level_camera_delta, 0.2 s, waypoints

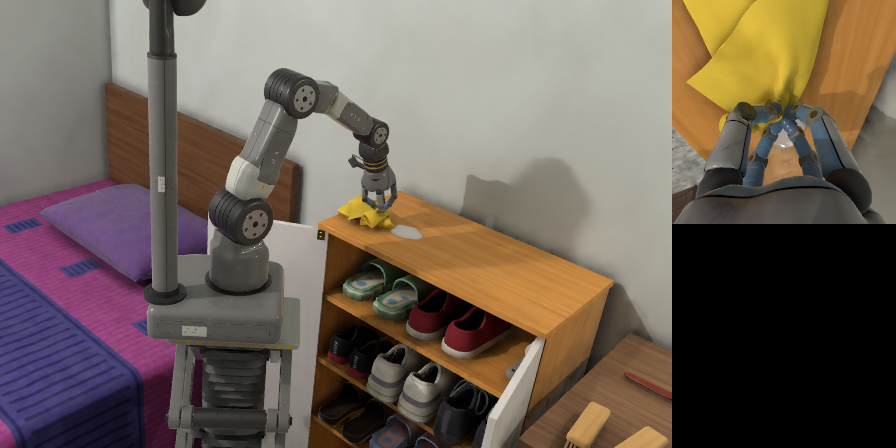R 188 757 1684, 25 94 22, 97 -24 -8, 2, tips 0 -13 123, 7 0 122, 0 3 119, -7 0 121. Camera 1279, 4 44 90, 100 -9 0

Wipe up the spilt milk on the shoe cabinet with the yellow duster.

R588508402500534499498t500526481i468500471m500474476r530500473
